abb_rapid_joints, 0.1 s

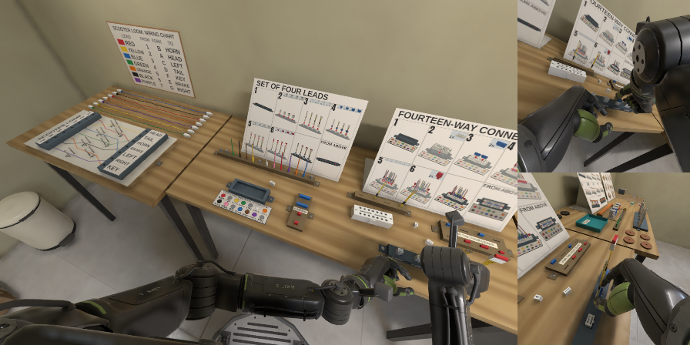R joints -13 15 16 123 -25 -93 100, 329 -474 847, 42 -17 -89, -30 -95 4, 12, tips 16 28 124, 15 67 126, 6 43 71, -10 40 63, -22 40 57. L joints 28 -9 -90 79 -30 -32 139, 268 -348 858, -17 -91 -38, -98 18 0, 6, tips 15 -32 124, 15 -63 125, 7 -43 74, -10 -40 66, -22 -39 59. Torso joints 460. Base. Head 6 49. Camera 98 5 1426, 66 7 -75, 10 -99 0
T_ROB_R: MoveAbsJ [-13.4,14.7,15.6,123.0,-25.2,-93.2,100.5], vmax, fine, tool0;
T_ROB_R: g_MoveTo 12.0;
T_ROB_R: Set_thumb [15.6,27.9,124.4];
T_ROB_R: Set_index [15.4,66.8,125.6];
T_ROB_R: Set_middle [6.5,43.1,70.8];
T_ROB_R: Set_ring [-9.9,40.4,62.9];
T_ROB_R: Set_little [-21.8,40.1,56.5];
T_ROB_L: MoveAbsJ [27.7,-9.3,-89.8,78.9,-30.2,-31.5,139.0], vmax, fine, tool0;
T_ROB_L: g_MoveTo 6.4;
T_ROB_L: Set_thumb [14.9,-31.6,124.1];
T_ROB_L: Set_index [15.2,-62.7,125.3];
T_ROB_L: Set_middle [6.5,-43.3,74.2];
T_ROB_L: Set_ring [-9.7,-40.2,65.8];
T_ROB_L: Set_little [-21.6,-39.4,59.3];
Set_torso [459.9];
Set_base [0.0,0.0,0.0];
Set_head [6.0,48.7];

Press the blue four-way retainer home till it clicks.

T_ROB_R: g_MoveTo 11.9;
T_ROB_R: Set_thumb [15.7,27.7,124.4];
T_ROB_R: Set_index [15.3,65.7,125.5];
T_ROB_R: Set_middle [6.5,43.9,73.9];
T_ROB_R: Set_ring [-9.9,40.4,64.9];
T_ROB_R: Set_little [-21.8,40.1,58.9];
T_ROB_L: g_MoveTo 6.9;
T_ROB_L: Set_thumb [14.8,-30.9,124.2];
T_ROB_L: Set_index [15.2,-63.3,125.4];
T_ROB_L: Set_middle [5.7,-43.3,74.4];
T_ROB_L: Set_ring [-9.7,-40.7,65.3];
T_ROB_L: Set_little [-21.7,-39.6,59.3];
Set_base [0.0,0.1,0.0];
